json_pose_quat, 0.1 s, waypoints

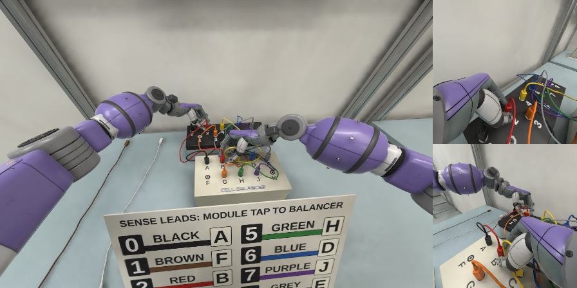R 462 -28 122, -36 53 -77, 82 57 0, 10, tips 15 29 124, 15 65 126, 6 43 72, -10 41 65. L 640 44 115, -27 -58 -77, -90 43 0, 9, tips 15 -29 124, 15 -65 125, 6 -43 72, -10 -41 64. Base. Head 0 46. Camera 148 0 511, 70 0 -72, 0 -100 0
{"right": {"position": [0.462, -0.028, 0.122], "rotation": [0.300, -0.437, -0.833, -0.159], "gripper": 0.010, "thumb": [0.015, 0.029, 0.124], "index": [0.015, 0.065, 0.126], "middle": [0.006, 0.043, 0.072], "ring": [-0.010, 0.041, 0.065]}, "left": {"position": [0.640, 0.044, 0.115], "rotation": [0.289, 0.502, -0.794, 0.183], "gripper": 0.009, "thumb": [0.015, -0.029, 0.124], "index": [0.015, -0.065, 0.125], "middle": [0.006, -0.043, 0.072], "ring": [-0.010, -0.041, 0.064]}, "base": [0.000, 0.000, 0.000], "head": [0.001, 0.799]}

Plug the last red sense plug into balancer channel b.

{"right": {"rotation": [0.301, -0.438, -0.832, -0.159], "gripper": 0.011, "thumb": [0.015, 0.028, 0.124], "index": [0.015, 0.066, 0.126], "middle": [0.006, 0.043, 0.074], "ring": [-0.010, 0.040, 0.066]}, "left": {"position": [0.639, 0.045, 0.114], "rotation": [0.289, 0.502, -0.794, 0.184], "gripper": 0.012, "thumb": [0.014, -0.027, 0.125], "index": [0.015, -0.066, 0.125], "middle": [0.006, -0.043, 0.074], "ring": [-0.010, -0.040, 0.066]}, "base": [-0.001, 0.000, 0.000]}
